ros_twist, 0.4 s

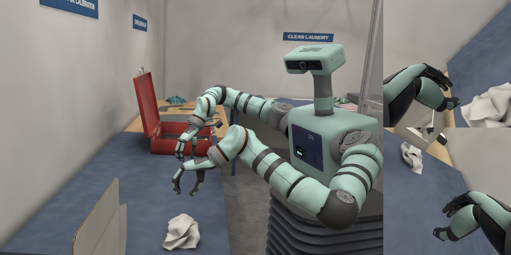R 521 -142 131, 0 0 -100, 88 47 0, 34, tips 12 16 104, 18 63 105, 3 63 106. L 604 178 141, 24 -4 -97, -96 14 -25, 24, tips 13 -21 104, 18 -58 105, 3 -59 105. Base. Camera 824 1037 528, -25 -94 -23, -97 25 4

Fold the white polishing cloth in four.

right_twist: {linear: {x: 0.024, y: -0.029, z: 0.000}, angular: {x: 0.00, y: 0.00, z: 0.26}}
right_gripper: {position: 0.034}
right_thumb: {thumb_x: 0.000, thumb_y: 0.000, thumb_z: 0.000}
right_index: {index_x: 0.000, index_y: 0.000, index_z: 0.000}
right_middle: {middle_x: 0.000, middle_y: 0.000, middle_z: 0.000}
left_twist: {linear: {x: -0.008, y: -0.031, z: -0.005}, angular: {x: 0.00, y: -0.16, z: 0.46}}
left_gripper: {position: 0.025}
left_thumb: {thumb_x: -0.001, thumb_y: 0.004, thumb_z: 0.000}
left_index: {index_x: 0.000, index_y: -0.002, index_z: 0.000}
left_middle: {middle_x: 0.000, middle_y: 0.000, middle_z: 0.000}
cmd_vel: {linear: {x: 0.000, y: 0.000}, angular: {z: 0.000}}
